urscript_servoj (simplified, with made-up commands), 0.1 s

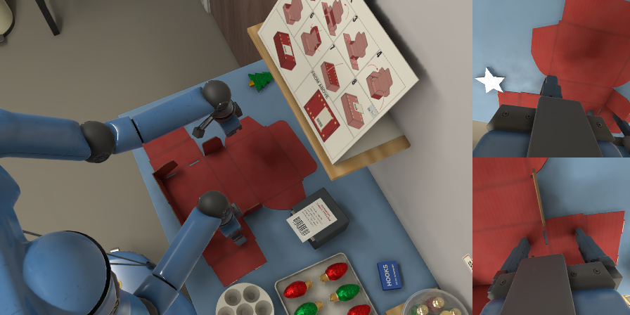R joints -15 -3 93 -5 -81 28, 439 -137 17, 18 -4 -98, -22 -98 0, 94. L joints -17 32 58 0 -82 3, 621 48 91, 13 -3 -99, -24 -97 0, 0. Torso joints 775. Base. Camera 148 -522 1479, 28 32 -90, 71 -70 -3
right: servoj([-0.2631, -0.0577, 1.6212, -0.0836, -1.4058, 0.4933])
right: rq_move(0)
left: servoj([-0.3027, 0.5526, 1.0115, -0.0062, -1.4301, 0.0591])
left: rq_move(255)
set_torso([0.775])
set_base([0.000, 0.000, 0.0000])

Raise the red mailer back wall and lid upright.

right: servoj([-0.2627, -0.0557, 1.5877, -0.0812, -1.3780, 0.4905])
left: servoj([-0.3018, 0.5604, 0.9938, -0.0058, -1.4213, 0.0582])
left: rq_move(254)
set_torso([0.774])
set_base([0.000, 0.000, -0.0002])
